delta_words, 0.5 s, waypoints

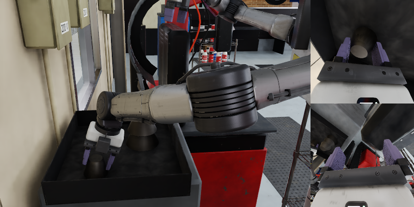R 86 79 1163, -16 99 -3, 58 12 81, 94. L -161 420 607, -32 95 -3, 94 32 7, 54. Base. Camera 467, 0 38 93, 100 0 0

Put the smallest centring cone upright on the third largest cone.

R right 0 L left 15 up 3 away 10 tipnear 2 tipleft 20 close 10 B500500500
